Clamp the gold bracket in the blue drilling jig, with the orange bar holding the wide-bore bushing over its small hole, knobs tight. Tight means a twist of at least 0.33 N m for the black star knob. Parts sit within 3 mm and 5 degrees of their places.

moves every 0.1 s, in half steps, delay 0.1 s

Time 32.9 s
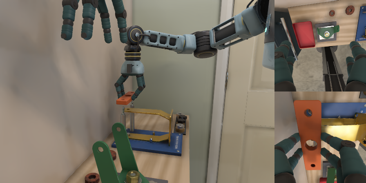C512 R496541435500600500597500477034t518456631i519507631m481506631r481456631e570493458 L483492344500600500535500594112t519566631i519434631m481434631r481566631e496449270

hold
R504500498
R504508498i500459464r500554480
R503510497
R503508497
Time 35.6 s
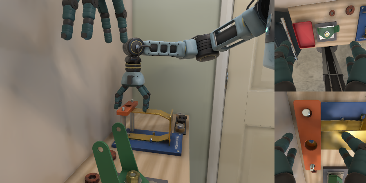C512 R496551435500600500597500477094t518442631i519552631m481551631r481441632e570496457 L483492344500600500535500594112t519566631i519434631m481434631r481566631e496449270

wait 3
R501498498
hold
R498498499
R497498500
R497492500
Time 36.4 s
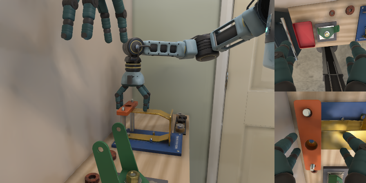C512 R496551435500600500597500477089t518447631i519552631m481552631r481448631e570496456 L483492344500600500535500594112t519566631i519434631m481434631r481566631e496449270

R500484500
R503474500500498500500
R507466504500496500500
R518462513500490500500t500511500i500488500m500488500r500511500
R533462529500484500500
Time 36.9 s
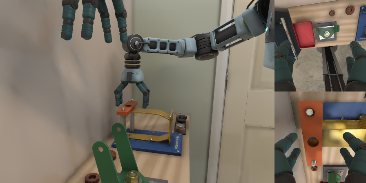C512 R496547436500600500598500478088t518448631i519552631m481552631r481448631e571494458 L483492344500600500535500594112t519566631i519434631m481434631r481566631e496449270

R551468545500478500500t500511500i500489500m500488500r500510500
R568474562501474498500t500511500i500489500m500488500r500510500
R580486576501472498500t500511500i500489500m500488500r500511500
R585502582500472500500t500512500i500488500m500488500r500511500
R586516584498470499500t500510500i500489500m500494500r500512500
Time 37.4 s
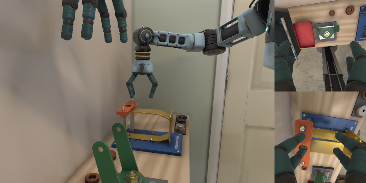C512 R509541448499600500600501497051t518467631i519534631m481533631r481465632e587489465 L483492344500600500535500594112t519566631i519434631m481434631r481566631e496449270

R585528585498470499500t500505500i500494500m500495500r500506500
R585536585501472498500t500503500i500495500m500496500r500506500
R583542584501472498500t500507498i500490497m500489497r500510497
R583544581501472498500t500502499i500498499m500499499r500503499
R582546580500474500500i500501500m500500501
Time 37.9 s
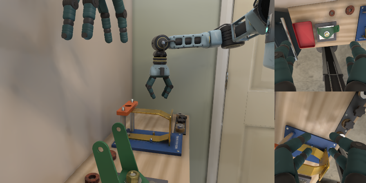C512 R528549468500600500598500519028t518477631i519522630m481522630r481477631e605482468 L483492344500600500535500594112t519566631i519434631m481434631r481566631e496449270

R580548581500474500500t500498501i500503501m500503501
R580548581502474501500
R580546579503476500500
R577542573503480500500
R566538564501486498500
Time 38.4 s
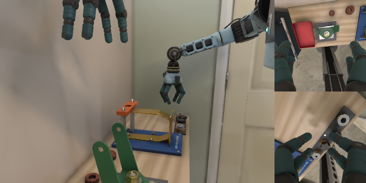C512 R545560486500600500592500538032t518476631i519524631m481525631r481476631e615476468 L483492345500600500535500594112t519566631i519434631m481434631r481566631e496449270

R556536552500490500500
R541532536500492500500
R526528522
R513520509
hold
